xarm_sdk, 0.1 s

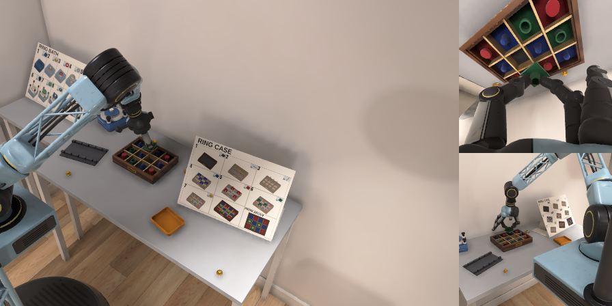R 723 1 910, 27 -10 -96, 51 86 6, 17, tips 0 -21 175, 30 105 172, 0 19 177, -30 95 176. Camera -209 -905 1987, 67 35 -65, 54 -83 11
arm.set_servo_cartesian([723.1, 1.0, 910.3, 176.4, 16.5, 148.1])
arm.set_gripper_position(96)
arm.move_thumb(0.0, -21.4, 175.3)
arm.move_index(30.3, 104.7, 172.3)
arm.move_middle(0.0, 19.1, 177.3)
arm.move_ring(-30.3, 95.2, 175.9)

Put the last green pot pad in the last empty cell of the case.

arm.set_servo_cartesian([703.2, -22.1, 897.2, 176.4, 17.0, 137.7])
arm.set_gripper_position(13)
arm.move_thumb(0.0, -13.9, 173.4)
arm.move_index(30.3, 104.5, 172.5)
arm.move_middle(0.0, 6.9, 172.8)
arm.move_ring(-30.3, 94.9, 176.0)
